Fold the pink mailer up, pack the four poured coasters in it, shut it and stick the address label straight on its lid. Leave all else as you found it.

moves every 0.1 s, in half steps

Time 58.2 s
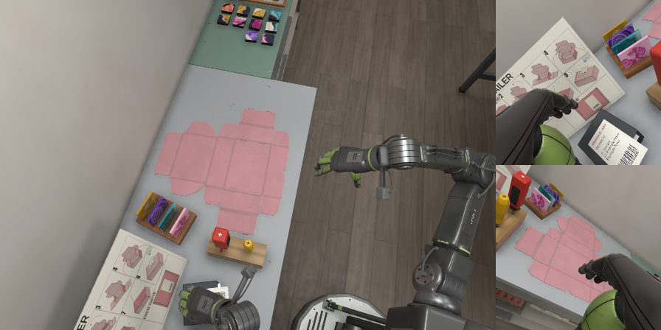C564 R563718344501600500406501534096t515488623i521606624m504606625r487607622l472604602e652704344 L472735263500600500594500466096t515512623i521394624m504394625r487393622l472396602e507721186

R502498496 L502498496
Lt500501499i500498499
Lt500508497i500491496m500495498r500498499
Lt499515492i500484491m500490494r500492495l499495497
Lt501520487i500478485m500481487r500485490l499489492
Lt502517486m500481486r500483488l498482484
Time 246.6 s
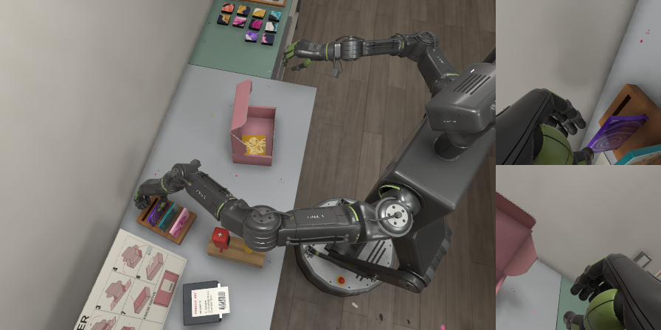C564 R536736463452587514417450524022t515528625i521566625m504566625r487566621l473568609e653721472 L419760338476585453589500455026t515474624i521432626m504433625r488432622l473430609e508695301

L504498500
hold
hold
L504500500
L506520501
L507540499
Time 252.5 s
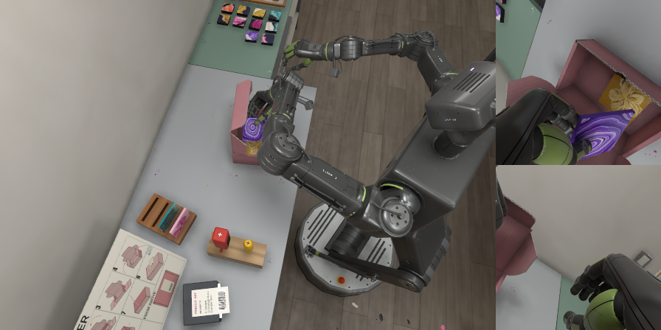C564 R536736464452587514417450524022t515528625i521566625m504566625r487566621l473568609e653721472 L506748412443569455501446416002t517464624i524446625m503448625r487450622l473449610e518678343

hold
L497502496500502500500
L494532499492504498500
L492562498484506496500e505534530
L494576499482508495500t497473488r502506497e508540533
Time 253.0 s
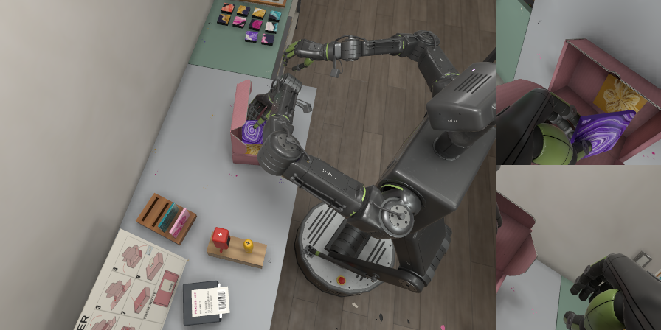C564 R537736463452587514417450524022t515528625i521566625m504566625r487566621l473568609e653721472 L505755412443567452498441419002t517464624i525446625m503448625r487450622l473449610e519682345

L494574499484510496500
L496562498487508498500
L497546496492504498500
L499534497i495518491r501505498
L500528500t497479492i495515493m501505497r500504498
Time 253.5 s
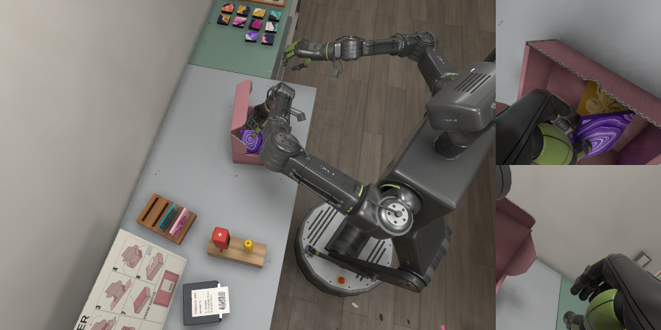C564 R537736463452587514417450524022t515528625i521566625m504566625r487566621l473568609e653721472 L504770412442563449493433426002t516464624i524446625m504448625r488451622l473449610e520692351

L502526505t499493498i499505498m500502499r500501499
L503526511t501501500i503499500m500499500r500498500l500499500
L503528511t502503500i504496500m500497500r500497500l500496500
L502530510t502500500i502498501m500499500r501501499l500499500
L502526514504500500500t502500500i502497501m500498500r501500499l500497500
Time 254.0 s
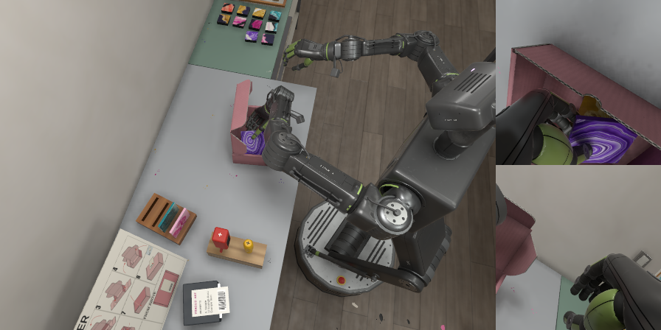C564 R537736463452587514417450524022t515528625i521566625m504566625r487566621l473568609e653721472 L504777415442563449493433426009t515468625i524444625m504446625r487446623l473447609e522699355

L503520520509500500500t501506499i501491500m500489500r501492499l500487500
L503512529513500500500t500508499i499489500m500488500r500486498l500485500
L503498533518500500500i498491500m500490500r500487498l500490500
L505470521519500498500t499501500i497496500r499493500l500493500
L507442499519498498500t499498500i497499499
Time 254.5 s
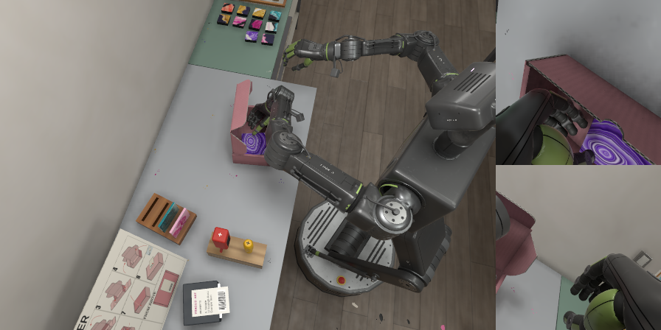C564 R537736463452587514417450524022t515528625i521566625m504566625r487566621l473568609e653721472 L505781423443569455493441419029t516477624i524433626m503434625r488431621l473434610e523700356

L516430459513490502500r500501501
L527430420506480505500t500498500i499500500r500501500
L533442396505480507500
L534456385504482505500e474448424
L527464381504482505500
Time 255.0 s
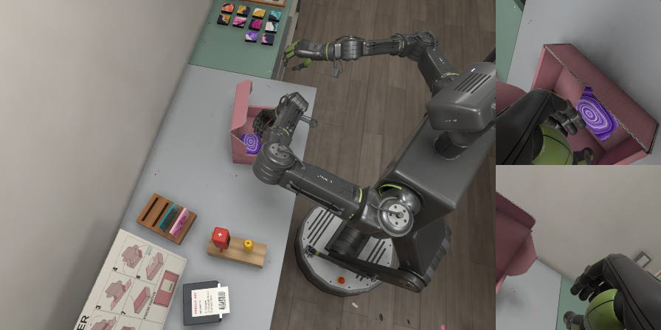C564 R537736463452587514417450524022t515528625i521566625m504566625r487566621l473568609e653721472 L512763402445571456506450413026t515474624i521433625m503433625r488432622l473430610e515685338

L517464378504480505500
L502464377506476505500
L483464379508474506500
L460468385510470507500e493486386
L439472395512468508500e499494383
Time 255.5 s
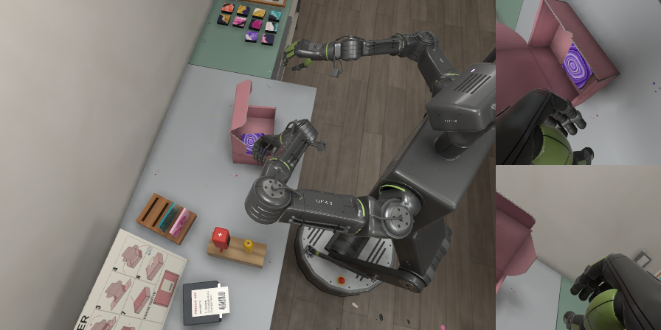C564 R537736463452587514417450524022t515528625i521566625m504566625r487566621l473568609e653721472 L510754371452572451528459413026t515474624i521433626m503433625r487432622l473430610e510679310

L418476411513466509500e504508390
L400482427513466509500e509518403
L390492439513466509500e510524424
L384496450515468510500e506540440
L383502456515468510500
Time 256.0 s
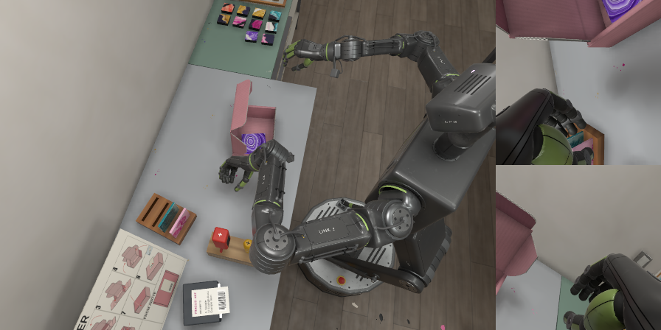C564 R536735463452587514417450524022t515528625i521566625m504566625r487566621l473568609e653721472 L484751352462576448557474422026t515474624i521433626m503433625r487432622l473430610e513685285

L381506460515470510500
L381510464515470510500
L381514464515470510500
L383518461515470510500e493516514
L386520460517470511500e492512521
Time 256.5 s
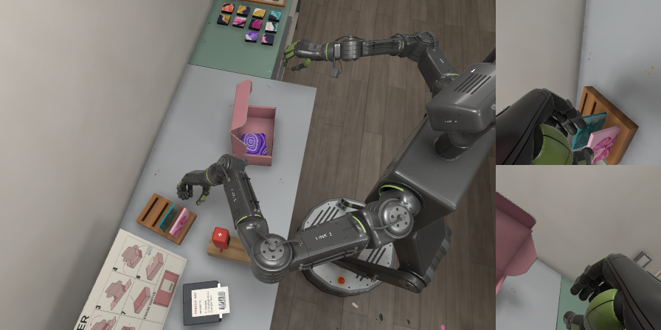C564 R536736463452587514417450524022t515528625i521566625m504566625r487566621l473568609e653721472 L451755341472581449579489440026t515474624i521433626m503433625r487432622l473430610e512691283

L389524457517470511500
L398524457515472510500
L438514473510484507500
hold
L503496504
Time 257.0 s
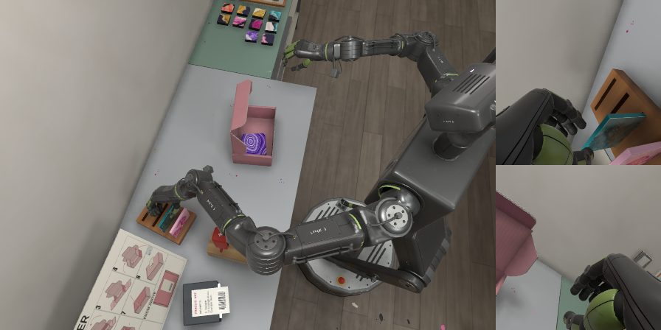C564 R536736463452587514417450524022t515528625i521566625m504566625r487566621l473568609e653721472 L430760332477585452590499456026t515474624i521433626m503433625r487432622l473430610e510695288

hold
hold
hold
L501500503
hold
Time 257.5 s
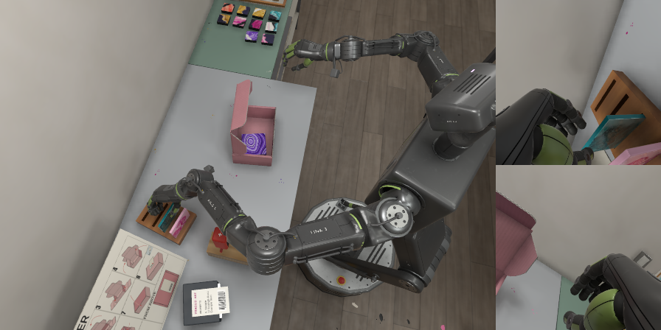C564 R536736463452587514417450524022t515528625i521566625m504566625r487566621l473568609e653721472 L430760333476585452589500455026t515474624i521433626m503433625r487432622l473430610e510695288

L504496502
hold
hold
hold
L503520499
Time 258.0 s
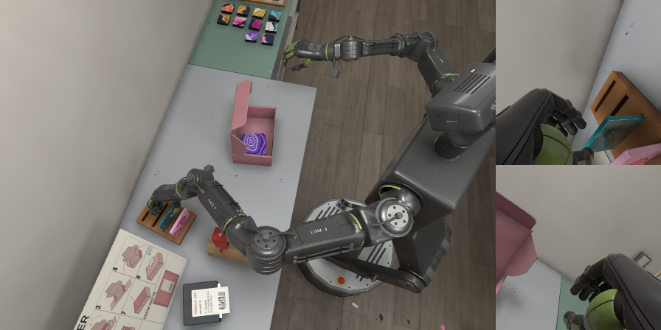C564 R536736463452587514417450524022t515528625i521566625m504566625r487566621l473568609e653721472 L430760333476585452589500455026t515474624i521433626m503433625r487432622l473430610e510695288

L503542499
L502546501
L502536501
L503518499
hold
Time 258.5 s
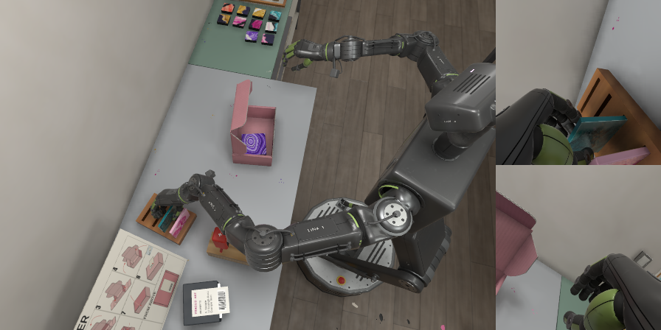C564 R536736463452587514417450524022t515528625i521566625m504566625r487566621l473568609e653721472 L430770333476585452589500455026t515474624i521433626m503433625r487432622l473430610e509700290

hold
L504498500t500495500i500505500m501505500r500505500l500505500
hold
L503498499t500495500i500506500m500505500r500505500l500506500
Lt500496500i500506500m500505500r500505500l500506499
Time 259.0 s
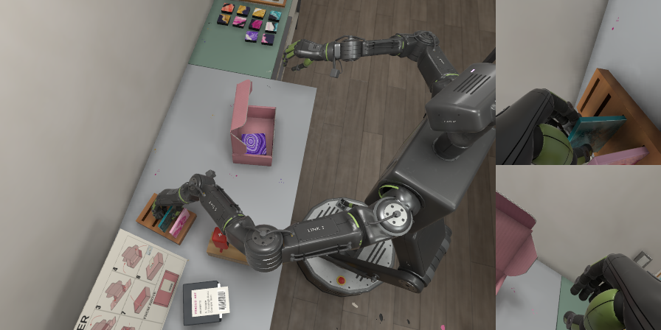C564 R536736463452587514417450524022t515528625i521566625m504566625r487566621l473568609e653721472 L430770333476585452589500455015t515469624i521439626m504438625r487437622l473436610e509700290

Lt500496500i500506500m500505500r500505500l500506500
Lt500496500i500506500m500506500r500505500l500506500
Lt500496500i500506500m500506500r500505500l500505500
Lt500495500i500506500m500506500r500505500l500506500
Lt500499499i500503499m500501499r500507500l500507500
